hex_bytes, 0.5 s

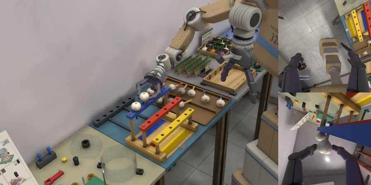R -36 774 1167, -41 19 -89, 90 24 -36, 35, tips 0 -27 146, 0 25 146. L 270 565 858, 0 100 0, -40 0 92, 126, tips 0 75 146, 0 -74 147. Base. Camera 994, -4 54 84, 100 8 0

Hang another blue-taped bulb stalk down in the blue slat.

8F484D82C8167F2802D638008008008008008007FC7FD7FF800800800000800800800800800800800800800
